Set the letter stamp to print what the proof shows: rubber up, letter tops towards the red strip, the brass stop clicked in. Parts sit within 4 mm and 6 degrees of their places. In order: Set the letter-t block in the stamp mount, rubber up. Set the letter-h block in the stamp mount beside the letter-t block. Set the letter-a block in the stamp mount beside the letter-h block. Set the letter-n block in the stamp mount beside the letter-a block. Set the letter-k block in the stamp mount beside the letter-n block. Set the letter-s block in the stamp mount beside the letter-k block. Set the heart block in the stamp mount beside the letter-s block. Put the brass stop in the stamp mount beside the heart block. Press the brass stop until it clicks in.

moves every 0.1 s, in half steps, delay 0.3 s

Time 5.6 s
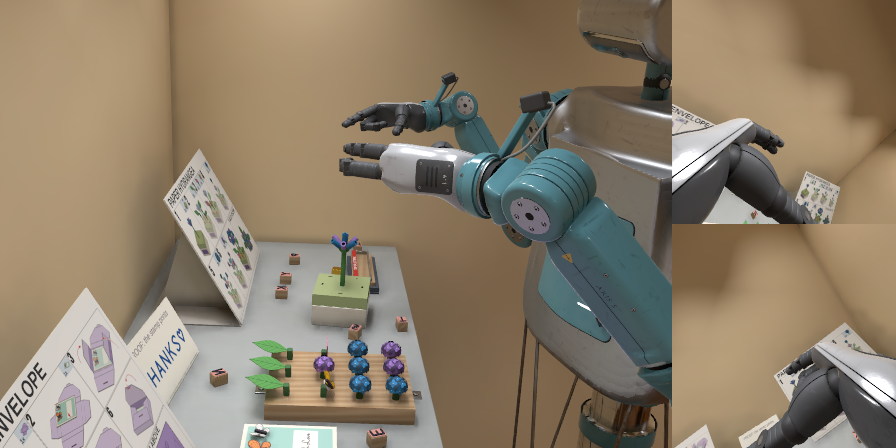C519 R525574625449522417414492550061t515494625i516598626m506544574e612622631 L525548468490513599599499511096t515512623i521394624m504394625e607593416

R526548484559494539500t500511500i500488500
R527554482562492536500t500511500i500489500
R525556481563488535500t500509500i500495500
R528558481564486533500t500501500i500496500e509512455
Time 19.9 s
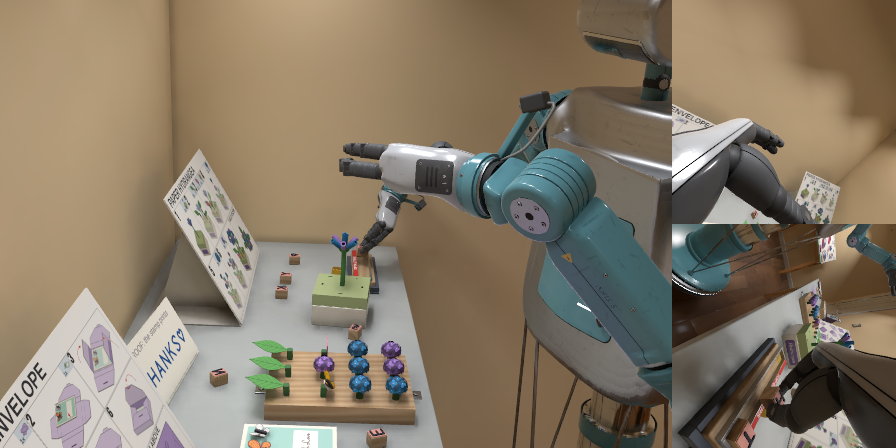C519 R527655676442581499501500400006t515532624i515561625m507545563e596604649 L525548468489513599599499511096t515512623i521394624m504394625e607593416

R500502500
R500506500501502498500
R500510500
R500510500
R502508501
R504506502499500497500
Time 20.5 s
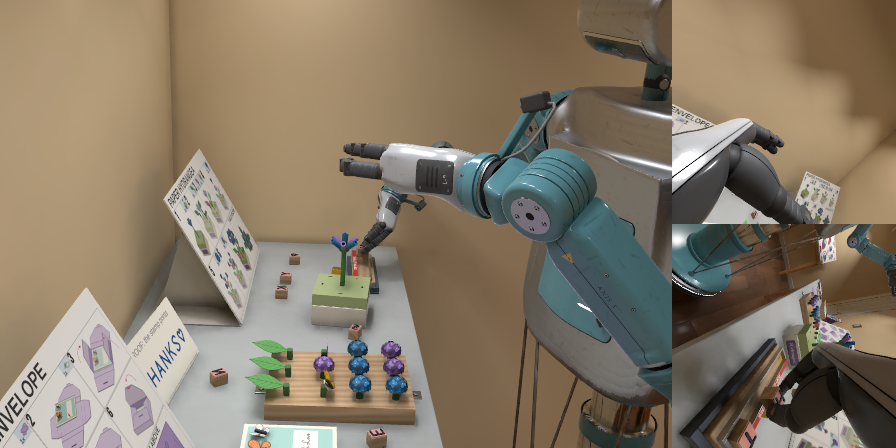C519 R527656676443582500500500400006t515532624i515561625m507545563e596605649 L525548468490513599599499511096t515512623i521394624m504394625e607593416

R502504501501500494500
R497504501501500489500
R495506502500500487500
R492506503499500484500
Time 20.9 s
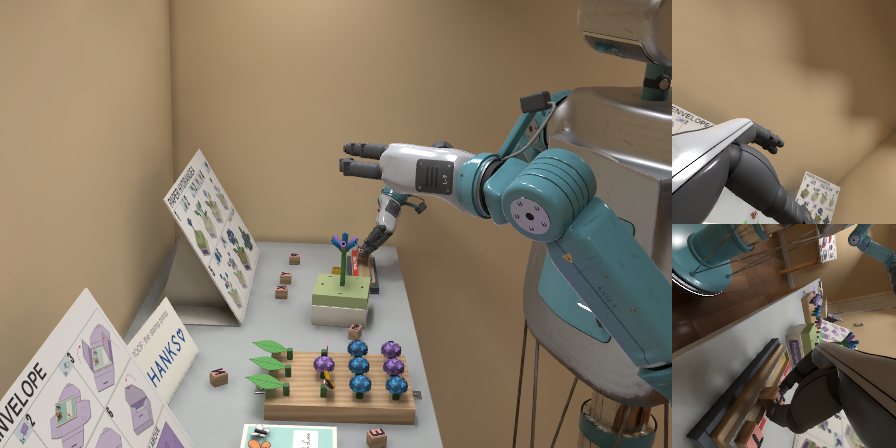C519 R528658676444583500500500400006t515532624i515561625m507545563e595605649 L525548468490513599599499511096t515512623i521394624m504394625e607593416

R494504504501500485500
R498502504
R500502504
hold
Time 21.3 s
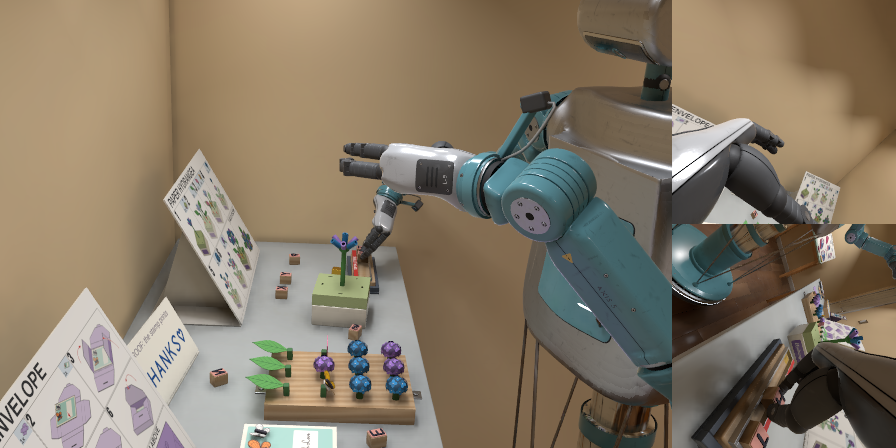C519 R527659677453588500500500400006t515532624i515561625m507545563e590601650 L525548468489513599599499511096t515512623i521394624m504394625e607593416

R500502500t500507498i501492498
Rt499500500i500499500
Rt500499500i500501500
Rt500499500i500501500
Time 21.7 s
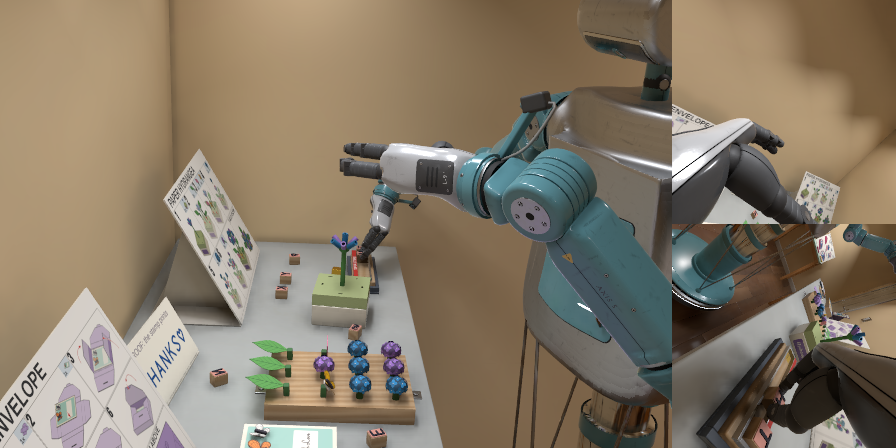C519 R527660677454589501500501400006t515532624i515561625m507545563e589601650 L525548468490513599599499511096t515512623i521394624m504394625e607593416

Rt501498500i500502500
Rt500498500i500502500
Rt500498500
Rt500499500i500502500m500499504
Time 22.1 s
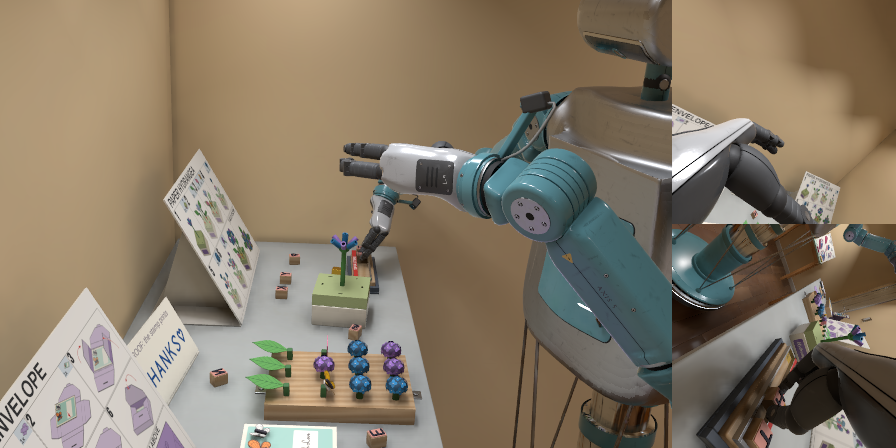C519 R527660677454589501500501400009t514530624i515563626m507545563e589601650 L525548468490513599599499511096t515512623i521394624m504394625e607593416

Rt500499500i500502500m500498507
Rm499499505
Ri500501500
Rm500500502
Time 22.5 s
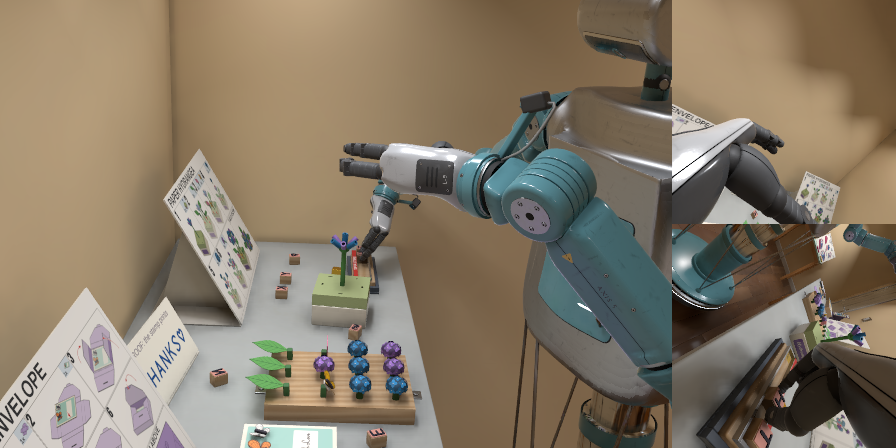C519 R527660677454589501500501400012t515528624i515566626m507544565e589601650 L525548468490513599599499511096t515512623i521394624m504394625e607593416

Rm500500502
Rm500500502
Rm500500502
R500496500t501499501m500500502
R500490500m500500502
R500478500t501495500i500504500m500500502
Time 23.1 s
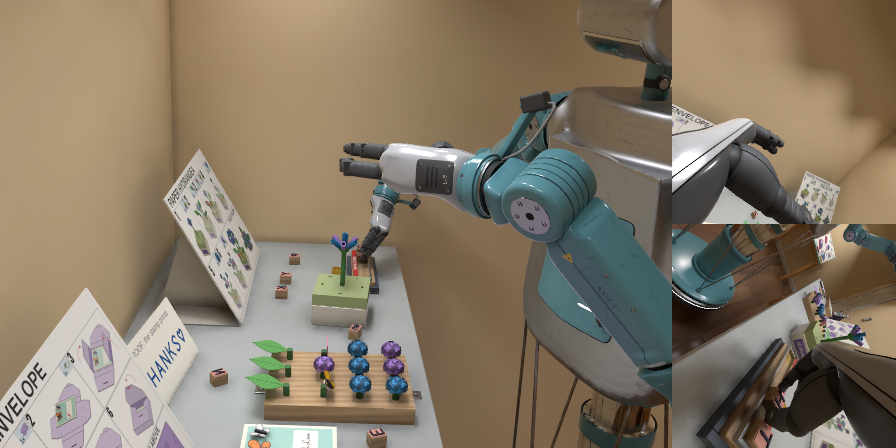C519 R527660677454589501500501400013t515527624i515567626m506543571e589601650 L525548468490513599599499511096t515512623i521394624m504394625e607593416

R500462500t500496500
R503458486498496499500t500496500m500501502
R508466457498490499500t500495500i500505500
R513476430498486499500
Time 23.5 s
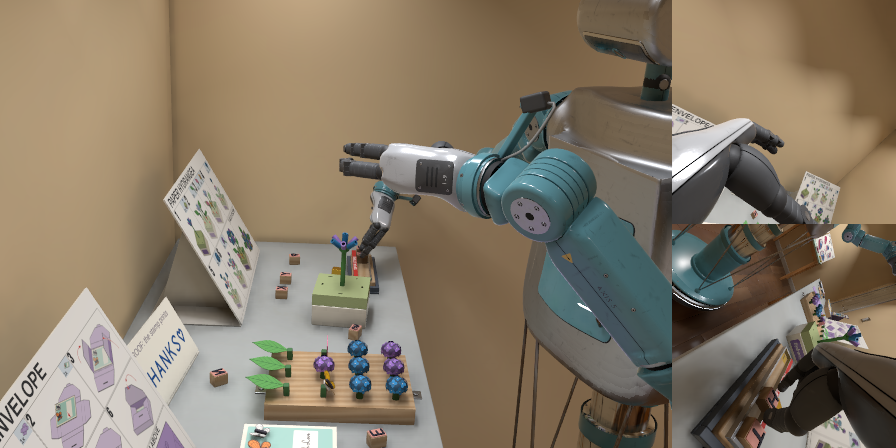C519 R527655677454589501500501400018t515523625i515570626m507543573e591601651 L525548468490513599599499511096t515512623i521394624m504394625e607593416

R514480411500484500500e554530483
R514482399498484499500e555520485
R515484393496484500500e546522481
R513488392496486500500e535526475
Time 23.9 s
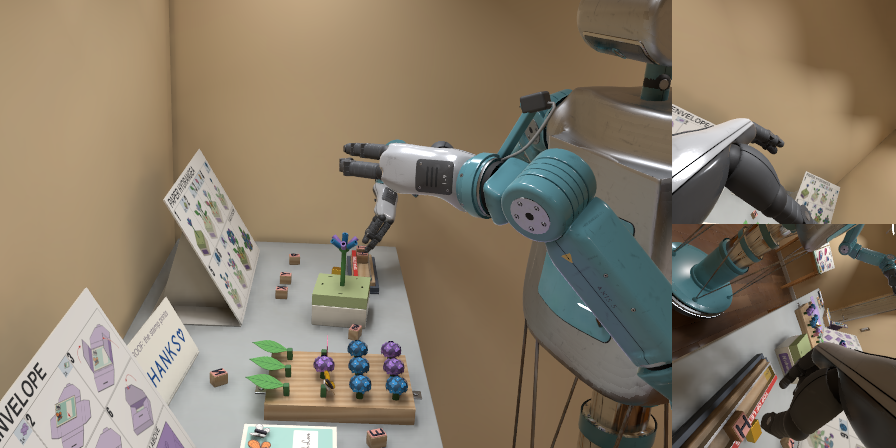C519 R529649664455589497509501400025t515519625i515575626m506544575e601606648 L525548468490513599599499511096t515512623i521394624m504394625e607593416

R511490391498486499500
R508490392498486499500
R508492392497486501500
R506494391497486501500
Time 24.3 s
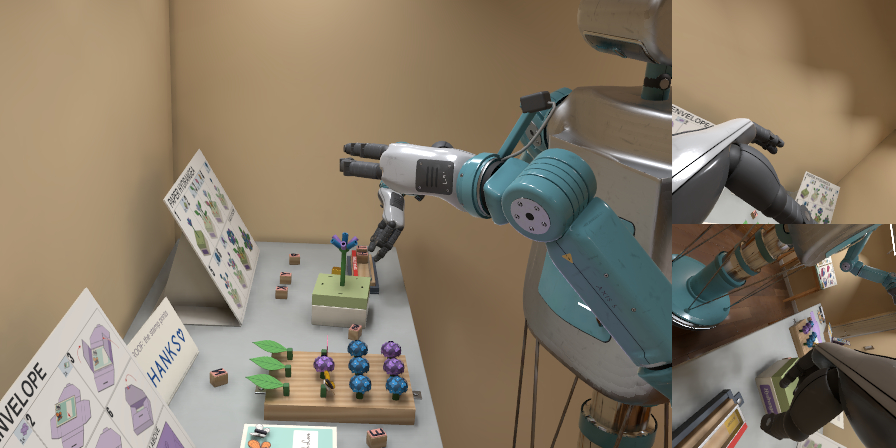C519 R532646640456590492520500402026t515519625i515575626m506544575e609611644 L525548468490513599599499511096t515512623i521394624m504394625e607593416

R506496391498484499500
R504496392498486499500
R504498392497486501500
R506498393497486501500
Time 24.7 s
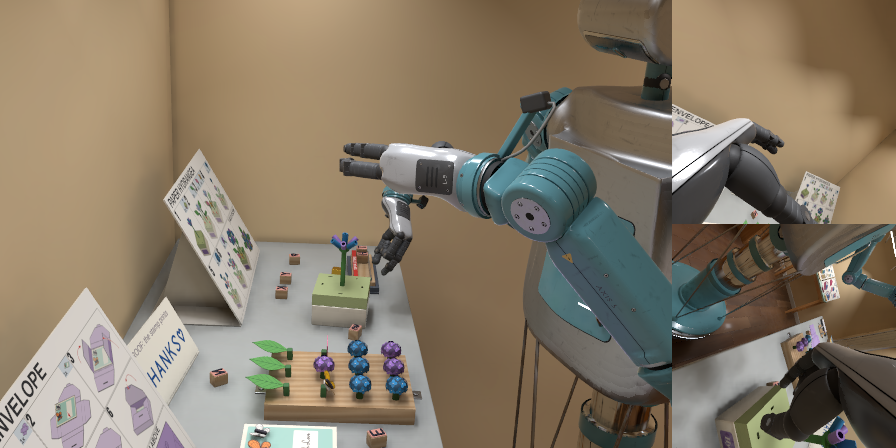C519 R534644617458590487530500405026t515519625i515575626m506544575e611615639 L525548468490513599599499511096t515512623i521394624m504394625e607593416

R504498392498486499500e475522474
R504498392498486499500e468524470
R504498392498486499500e465522468
R504498392498486499500e461522467
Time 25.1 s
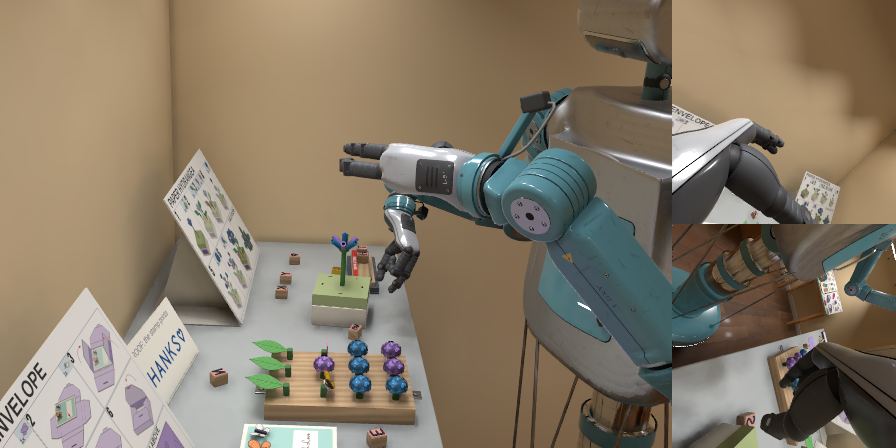C519 R535644593459590483539500408026t515519625i515575626m506544575e608619634 L525548468490513599599499511096t515512623i521394624m504394625e607593416

R504498392497486501500e457522460
R504500392499484502500e454522454
R504500392500484500500e451522446
R503500394498486499500e452520440
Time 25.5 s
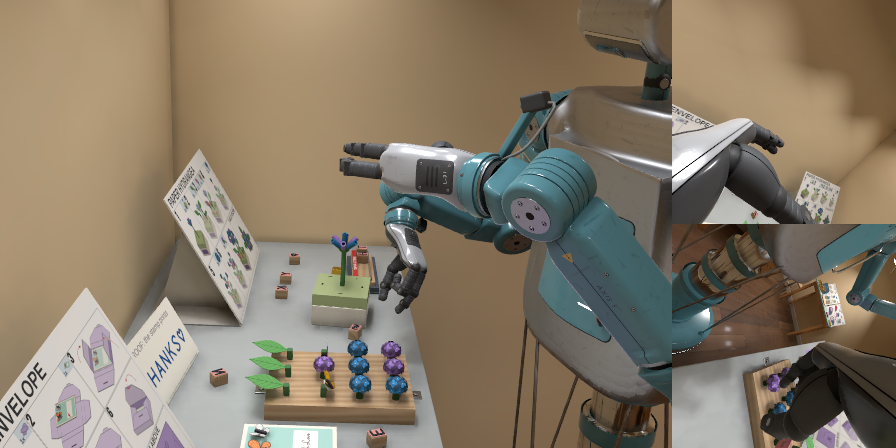C519 R536643569462590478548499412026t515519625i515575626m506544575e599624627 L525548468489513599599499511096t515512623i521394624m504394625e607593416

R503500394498486499500e455516434
R504500392499484502500e455512430
R504500392499484502500e457510426
R503500394500484500500e459506423
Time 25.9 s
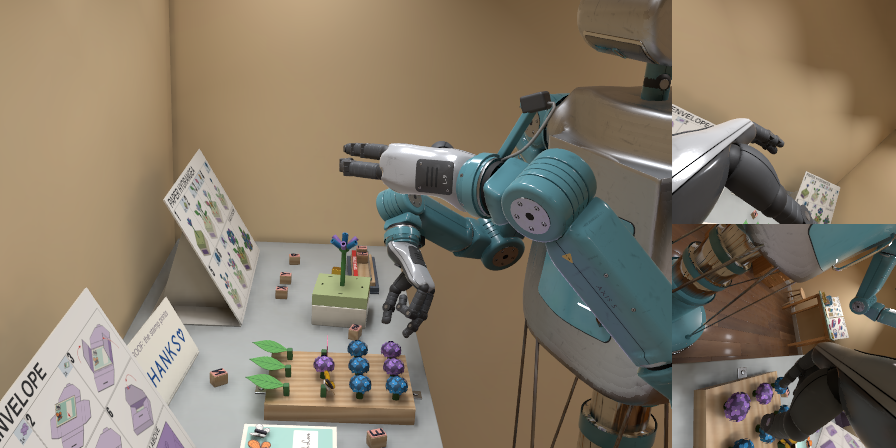C519 R537644546465590474558499418026t515519625i515575626m506544575e589628614 L525548468490513599599499511096t515512623i521394624m504394625e607593416

R501500393500484500500e458498424
R502502391500484500500e445486440
R501504393500484500500e431474455
R500506394500482500500e424464459
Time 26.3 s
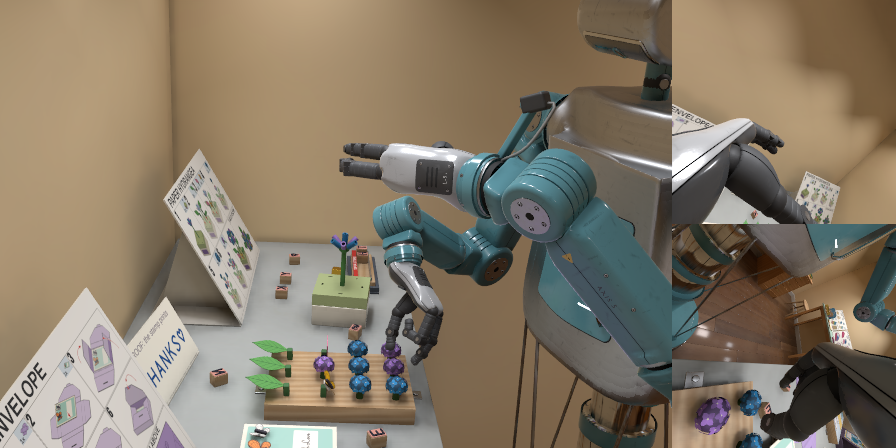C519 R538644522468590470567500426026t515519625i515575626m506544575e579629597 L525548468489513599599499511096t515512623i521394624m504394625e607593416

R498510394497482501500e426456451
R497516402497482501500e437456447
R495522414498484499500e459464439
R493528436498488499500
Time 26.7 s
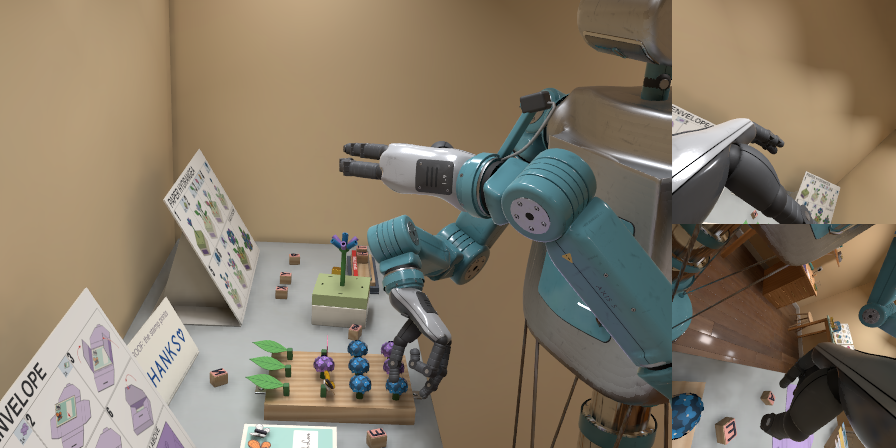C519 R538645498471590467576501436026t515519625i515575626m506544575e563622586 L525548468489513599599499511096t515512623i521394624m504394625e607593416

R491530460498492499500
R495522479500494500500
R496510494
hold
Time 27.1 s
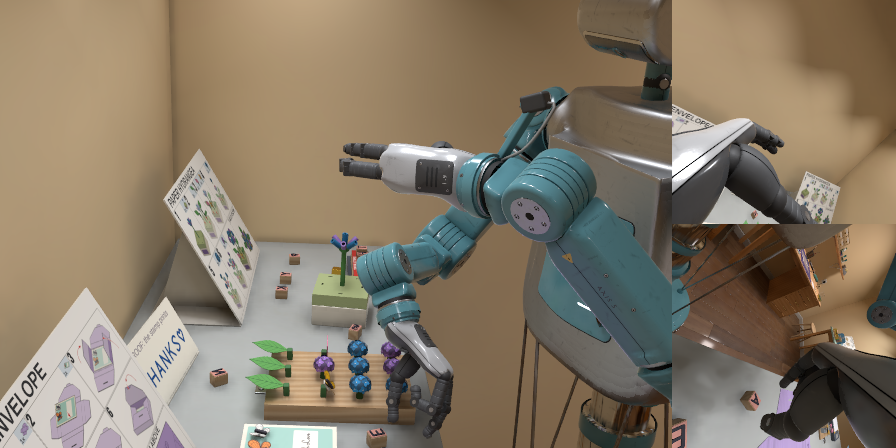C519 R537651484475590464582500443026t515519625i515575626m506544575e558616575 L525548468489513599599499511096t515512623i521394624m504394625e607593416

hold
R500500500
R502512496t500503500i500498500
R506532488497502501500t500509499i500493499m500500498
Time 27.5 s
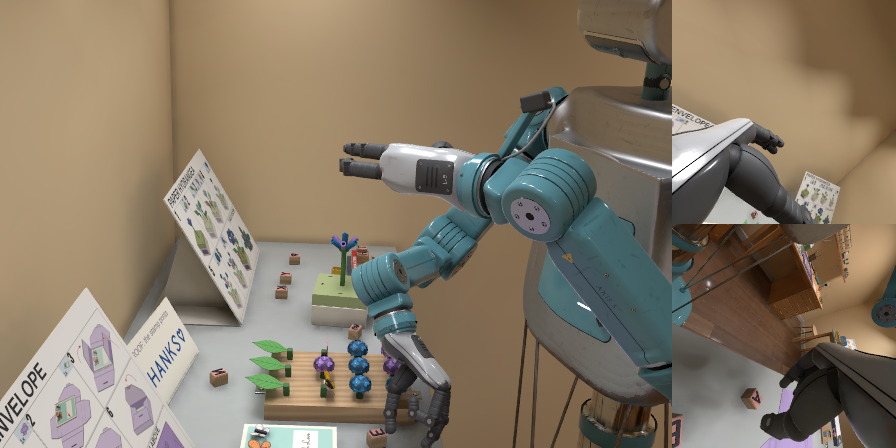C519 R537652483475590464583501445026t515519625i515575626m506544575e558615573 L525548468489513599599499511096t515512623i521394624m504394625e607593416

R508546484t500505500i500495500m499500500
R506548483t500504499i500496499m500500499
R503542486t500499500i500499500m500500501
R499532488498502499500t500503499i500496499m501500500
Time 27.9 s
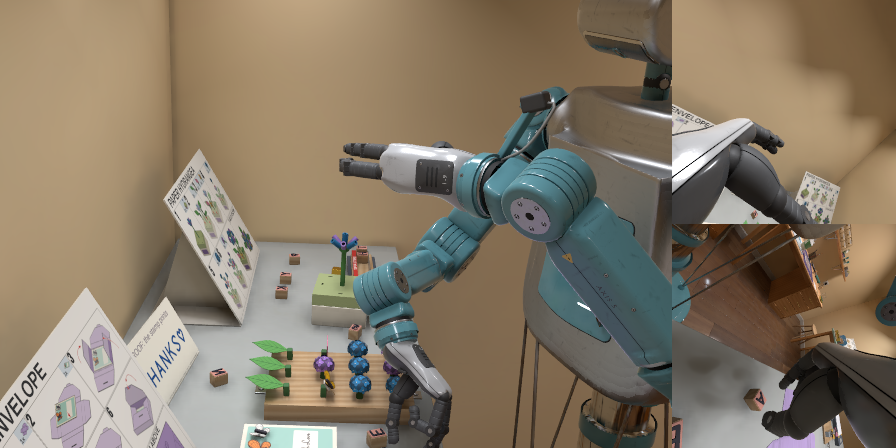C519 R538658481475590463583500444017t515525624i515570625m506544574e560617572 L525548468490513599599499511096t515512623i521394624m504394625e607593416

R497522492t500500501i500500501m500500501
R496514494500500500500t500503501i500497501
R497508496i500497500e492494498
Rt500505500i500494500
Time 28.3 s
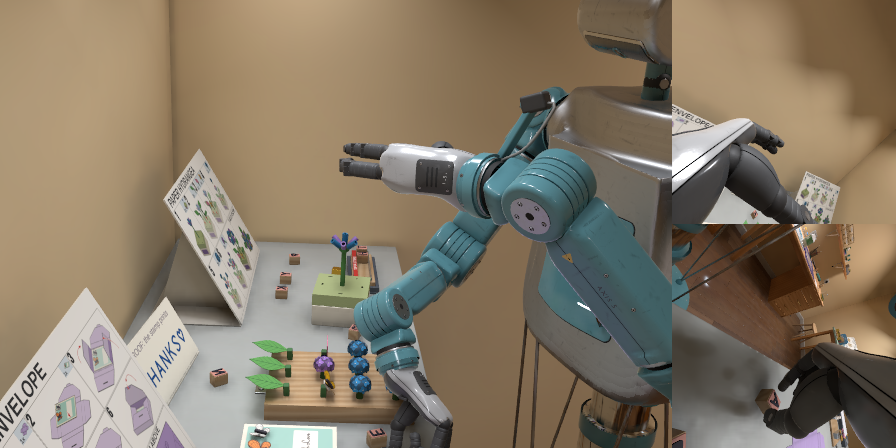C519 R538665478475589463582499443015t516526624i516568625m507544574e562617569 L525548468490513599599499511096t515512623i521394624m504394625e607593416

Rt500506500i500494500
Ri500495500
Rt500501500i500498500
Rt500506498i501493498m500500499
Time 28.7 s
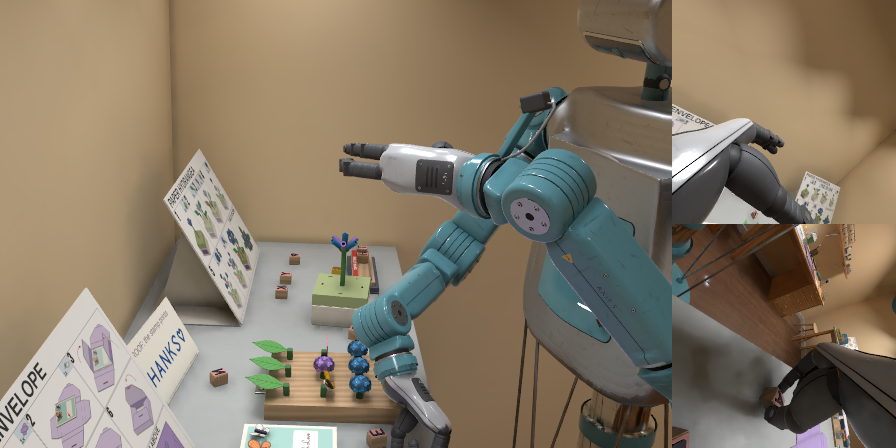C519 R538667478475589463582500443008t516530625i516563626m506544574e561616568 L525548468490513599599499511096t515512623i521394624m504394625e607593416

Rt501512496i502487496m500500497
R500490504t501516494i502484494
R502472510500502500500m500500497
R502454523500504500500t501516495i503484494m500500497
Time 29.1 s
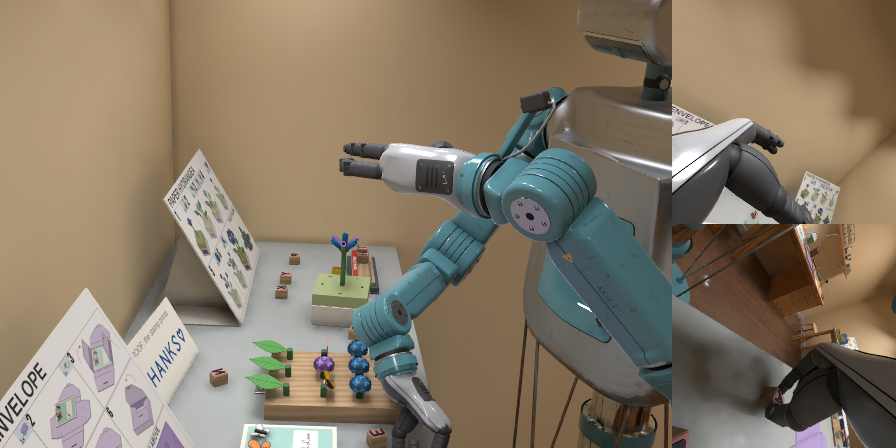C519 R537666478475589463582500443006t516531624i516562626m506544573e561616568 L525548468489513599599499511096t515512623i521394624m504394625e607593416

R504442545499506502500m500500497
R505438565499508502500m500500497
R505442581498508499500
R504448592498510499500m500500497
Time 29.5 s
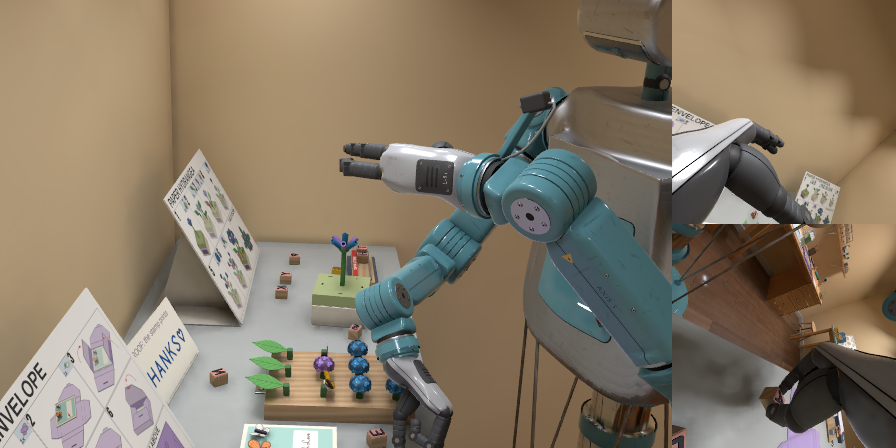C519 R538657483473589463581500441006t515531624i516561625m507544569e559618576 L525548468490513599599499511096t515512623i521394624m504394625e607593416

R504454597500512500500
R504460601500512500500m500500497
R503466603499512502500
R501470604499512502500i502485495m500501497
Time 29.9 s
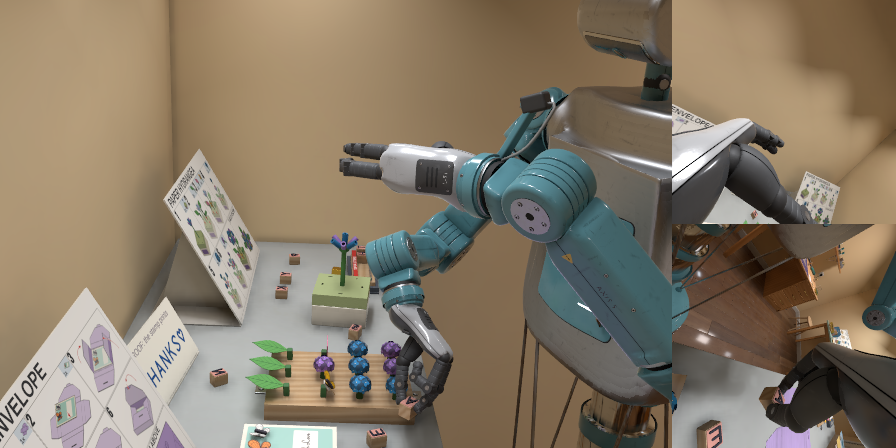C519 R539646502470588465576500435006t515531624i516561625m507544566e560619595 L525548468490513599599499511096t515512623i521394624m504394625e607593416

R501474604498512499500e531484597
R500480606498514499500e539478599
R500482606499514502500e543468601
R499486607499514502500e546456602
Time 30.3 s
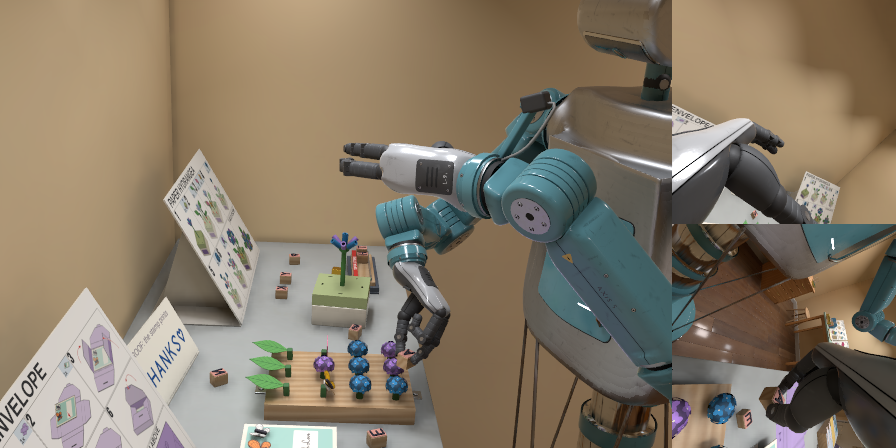C519 R539639525465588467569500428006t515532624i516561625m507545563e565617617 L525548468490513599599499511096t515512623i521394624m504394625e607593416

R499488607499514502500e552444601
R499492607500514500500e558432597
R499494607500514500500e561420592
R497496606499514502500e567418579
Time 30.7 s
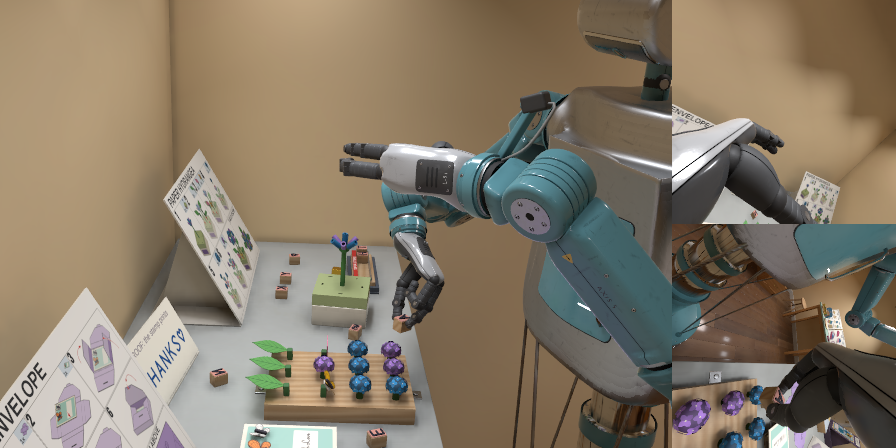C519 R539635548461587470561500421006t515532624i516561625m507545563e575608639 L525548468490513599599499511096t515512623i521394624m504394625e607593416

R496498604499514502500e582454551
R495502606499516502500e596486527
R496504608501516503500e597502512
R498506609501516503500e589506501
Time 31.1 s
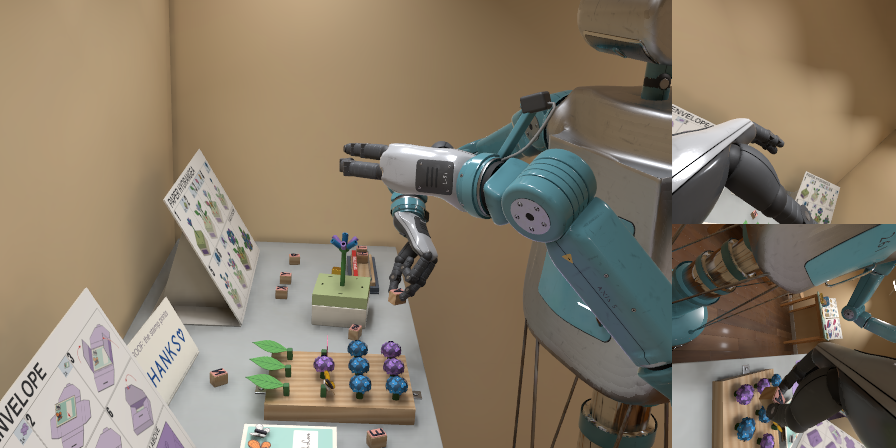C519 R538634571457586473553499415006t515532624i516561625m507545563e590593655 L525548468489513599599499511096t515512623i521394624m504394625e607593416

R495508610502518501500e577508495
R495510610502518501500e565508491
R494514607499518502500e553508489
R494516607499518502500
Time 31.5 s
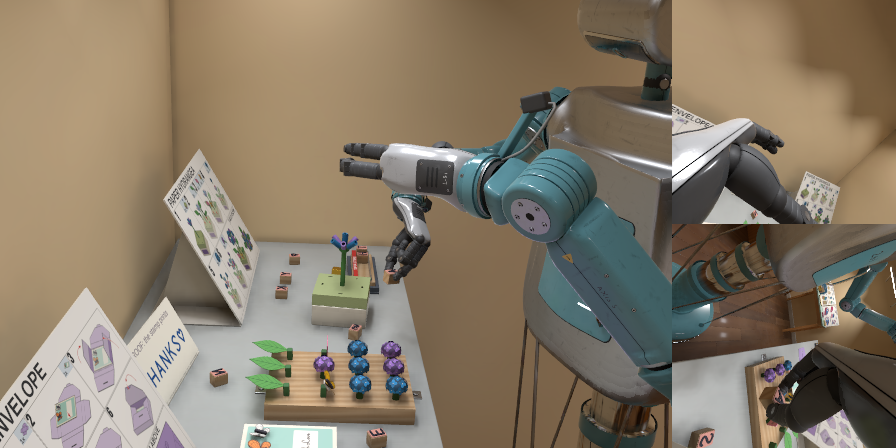C519 R537634594453585478542500409006t515532624i516561625m507545563e610594656 L525548468490513599599499511096t515512623i521394624m504394625e607593416

R493518606502518501500t503516495
R491520605502518501500
R491522605500518500500
R488524606499518502500e500500500
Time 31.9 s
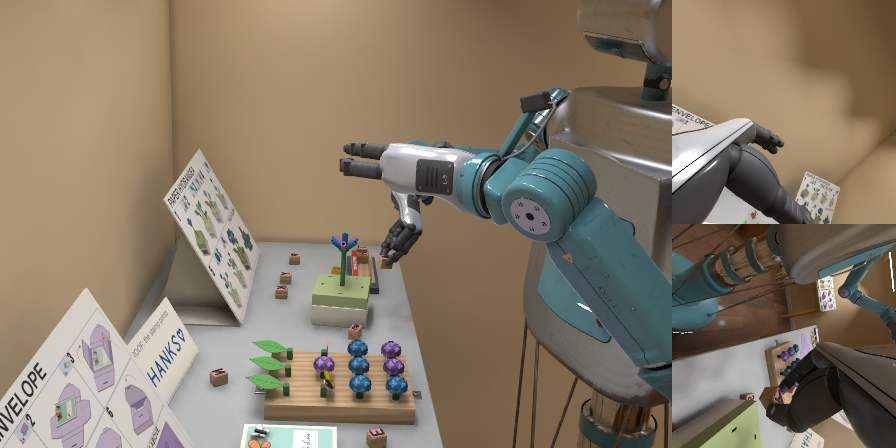C519 R535637618448584483530500405006t515532624i516561625m507545563e619595654 L525548468490513599599499511096t515512623i521394624m504394625e607593416

R487526604499520502500
R486530601502520501500
R483534599502518501500
R480540591501518503500
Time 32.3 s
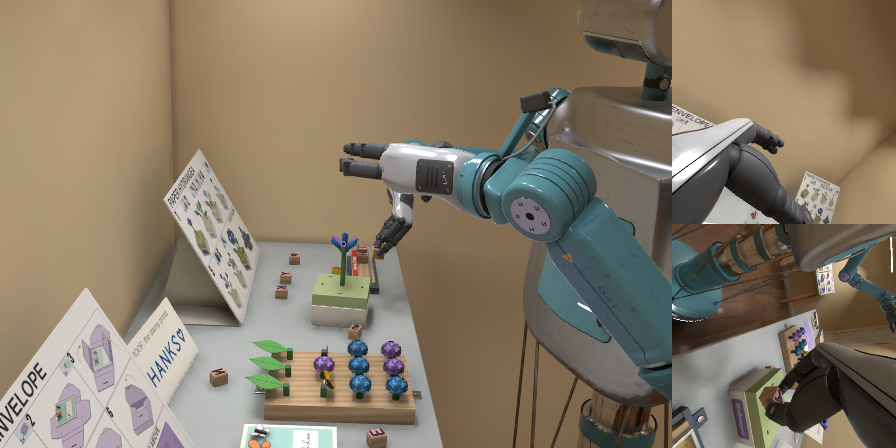C519 R532641641446583489518499402006t516532624i516561625m507545563e619595654 L525548468489513599599499511096t515512623i521394624m504394625e607593416

R483546577501516503500
R490546555502512501500
R493540535501508498500
R495530518501506498500
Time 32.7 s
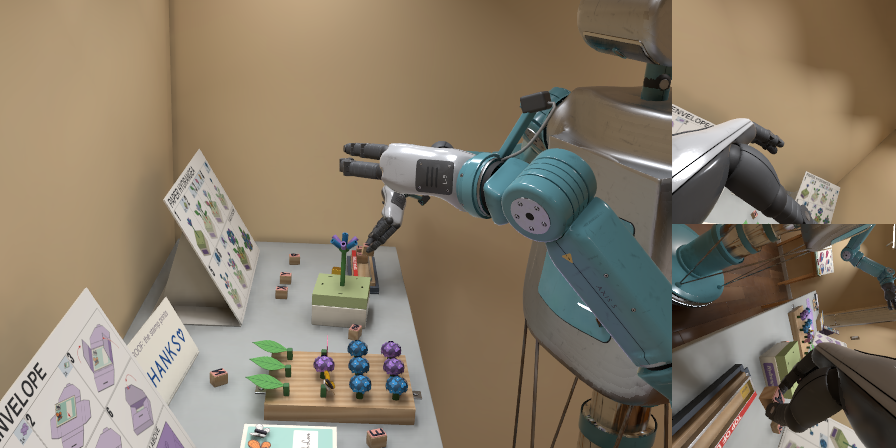C519 R528649661443582496505499400006t516532624i516561625m507545563e612597654 L525548468489513599599499511096t515512623i521394624m504394625e607593416

R499514506
hold
hold
hold
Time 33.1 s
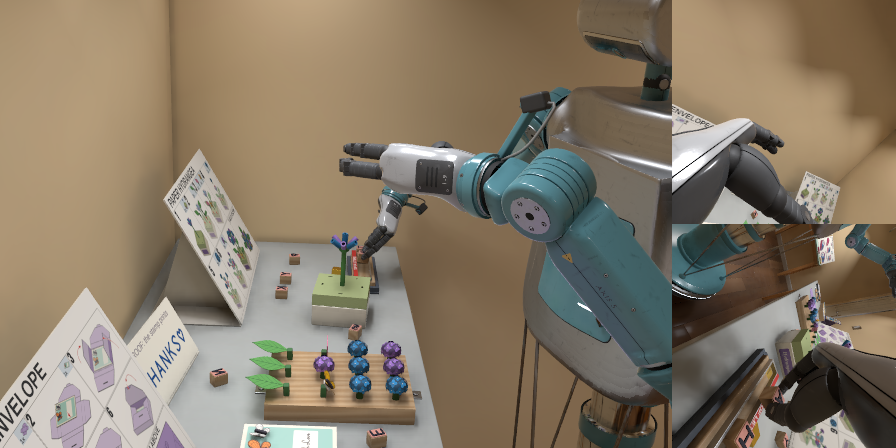C519 R527655666443582499501499400006t516532624i516561625m507545563e608599654 L525548468489513599599499511096t515512623i521394624m504394625e607593416

R500502500
R500508500
R499510502501500498500
R500510504
R500508504
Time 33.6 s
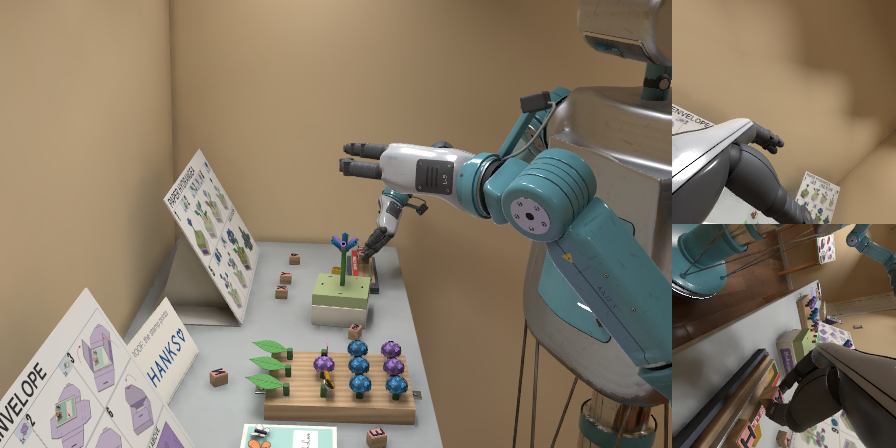C519 R527656666443582499501500400006t516532624i516561625m507545563e608599653 L525548468490513599599499511096t515512623i521394624m504394625e607593416

R502506505501500498500
R503504508500500496500
R500504509500500491500
R497504510501500489500e478482511
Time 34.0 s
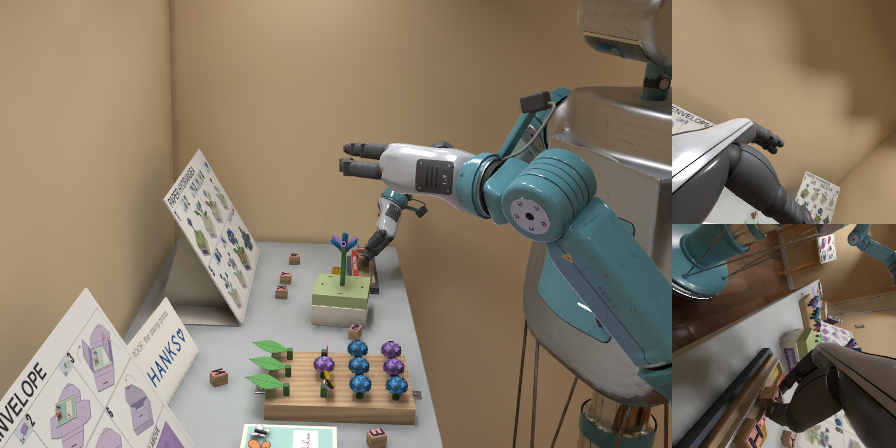C519 R527658666444583500501500400006t516532624i516561625m507545563e607599653 L525548468490513599599499511096t515512623i521394624m504394625e607593416

R496506512501500489500
R495504511499500488500
R495502511499500488500
R496502512500500491500
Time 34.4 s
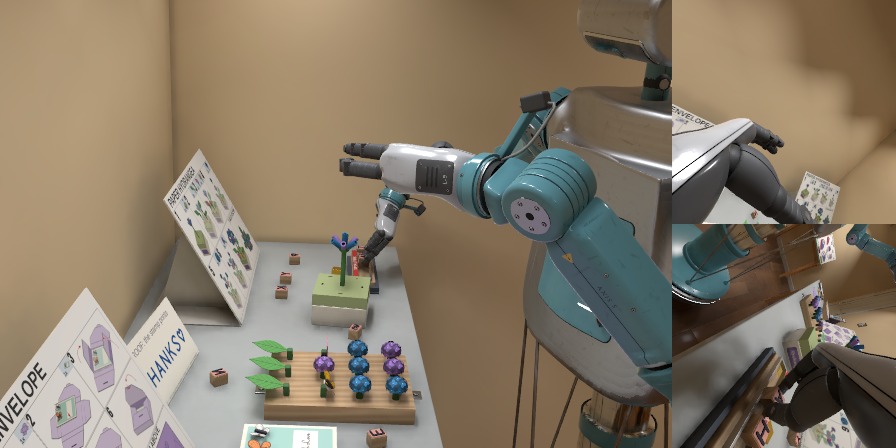C519 R527659668449586500501500400006t516532624i516561625m507545563e602596655 L525548468489513599599499511096t515512623i521394624m504394625e607593416

R499502511
R501500512
R500500509
R500502504
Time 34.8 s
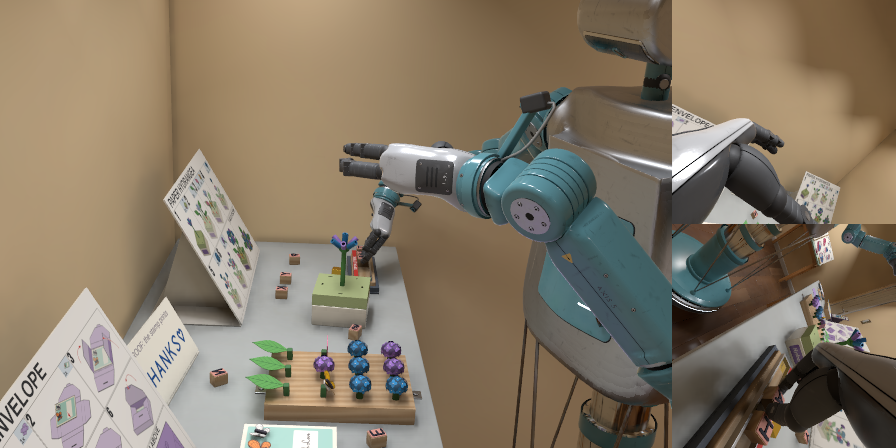C519 R527660671455590499501500400006t516532624i516561625m507545563e597595656 L525548468490513599599499511096t515512623i521394624m504394625e607593416

Rt501508498i501492498
R500502500t499500500i500499500
Rt500499500i500501500
Rt500499500i500501500
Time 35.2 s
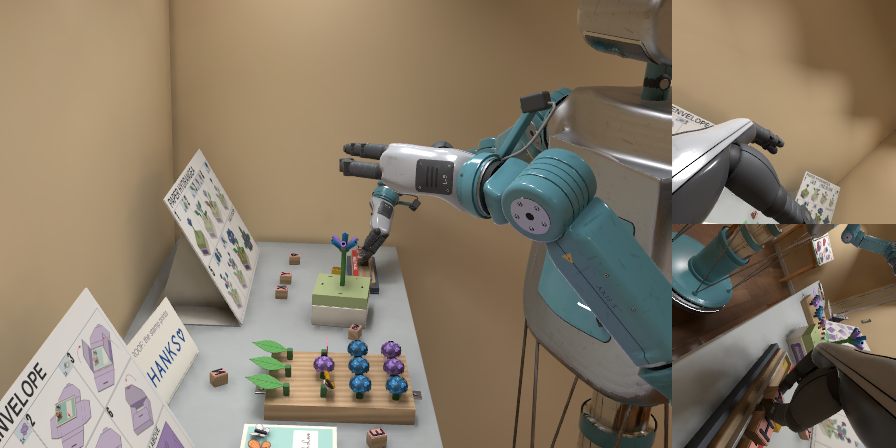C519 R527660672456590499501500400006t516532624i516561625m507545563e596594656 L525548468490513599599499511096t515512623i521394624m504394625e607593416

Rt500498500i500502500
Rt500498500i500503500
Rt500496500i500503500
Rt500498500i500503500m500499502
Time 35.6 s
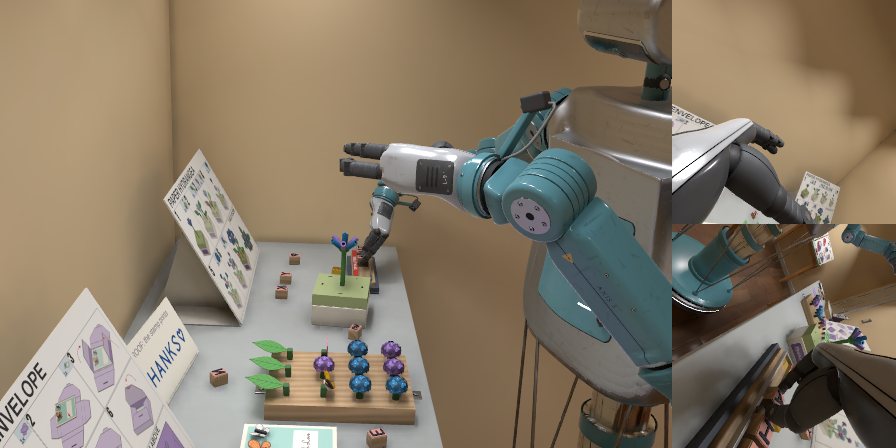C519 R527660672456590500501500400009t516530624i516563626m507545563e596594656 L525548468490513599599499511096t515512623i521394624m504394625e607593416

Rm500499505
Rm500499507
Rt499500500i499500500m500499507
Rm500500505
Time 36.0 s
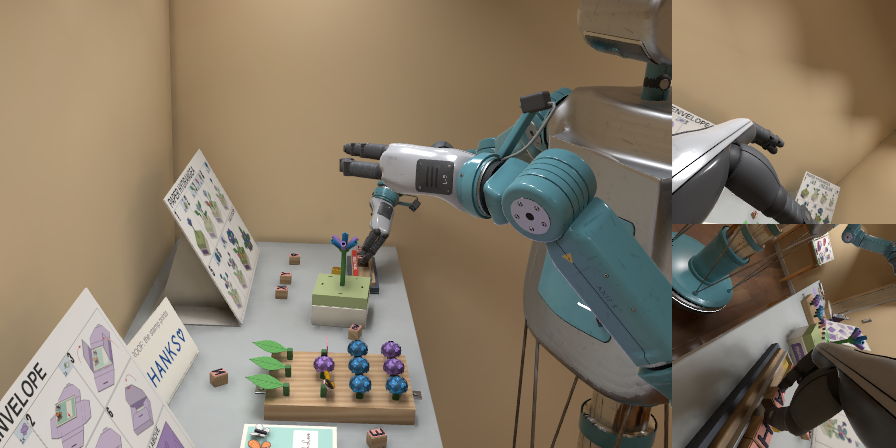C519 R527660672456590500501500400014t516527624i516567626m507544564e596594656 L525548468490513599599499511096t515512623i521394624m504394625e607593416

hold
Rm500500502
Rm499500502
R500496500t500499500i500500499
